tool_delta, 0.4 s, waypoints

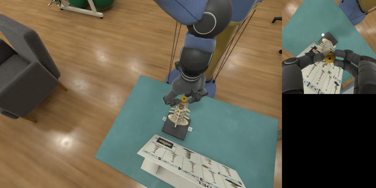R 106 568 276, 0 100 1, 96 0 28, 26, tips 0 -25 159, 15 23 160, -15 23 160. Base. Camera 871, -10 87 49, 99 11 0

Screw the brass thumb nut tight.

R498501500500501406499t500500500i500500500m500500500 B500500500
